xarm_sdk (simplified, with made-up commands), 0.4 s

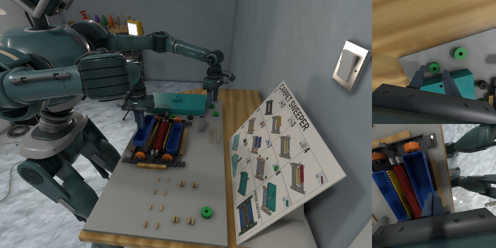R 298 -1 83, 0 -1 -100, -100 0 0, 2. L 564 293 48, 0 0 -100, -50 -87 0, 42. Base. Camera 553 -662 543, -10 83 -55, 99 12 0
right.set_servo_cartesian([297.5, -0.5, 82.7, -179.9, -0.3, -90.2])
right.set_gripper_position(13)
left.set_servo_cartesian([563.6, 293.2, 48.4, -179.9, -0.1, -30.0])
left.set_gripper_position(327)
base.move(0.0, 0.0, 0.0)

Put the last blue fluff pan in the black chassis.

right.set_servo_cartesian([297.4, 11.5, 62.2, -179.9, -0.3, -89.7])
right.set_gripper_position(0)
left.set_servo_cartesian([563.6, 293.0, 48.4, -179.9, -0.1, -30.0])
